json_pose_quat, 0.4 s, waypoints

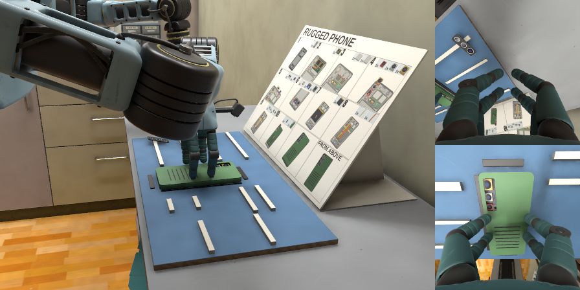R 417 -3 44, 0 0 -100, 1 -100 0, 52, tips 19 -33 131, 19 34 131, -19 35 131, -19 -35 132. L 446 296 115, 12 -7 -99, 50 87 -1, 12, tips 19 14 131, 19 -14 131, -19 -14 131, -19 14 131. Base. Camera 264 -749 384, 23 90 -36, 97 -24 2
{"right": {"position": [0.417, -0.003, 0.044], "rotation": [0.002, 1.000, 0.004, -0.002], "gripper": 0.052, "thumb": [0.019, -0.033, 0.131], "index": [0.019, 0.034, 0.131], "middle": [-0.019, 0.035, 0.131], "ring": [-0.019, -0.035, 0.132]}, "left": {"position": [0.446, 0.296, 0.115], "rotation": [0.068, 0.256, 0.964, -0.021], "gripper": 0.012, "thumb": [0.019, 0.014, 0.131], "index": [0.019, -0.014, 0.131], "middle": [-0.019, -0.014, 0.131], "ring": [-0.019, 0.014, 0.131]}, "base": [0.000, 0.000, 0.000]}

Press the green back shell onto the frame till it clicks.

{"right": {"position": [0.417, -0.003, 0.040], "rotation": [-0.002, 1.000, -0.002, 0.000], "gripper": 0.049, "index": [0.019, 0.033, 0.131], "middle": [-0.019, 0.034, 0.131], "ring": [-0.019, -0.033, 0.131]}, "left": {"position": [0.447, 0.296, 0.115]}}
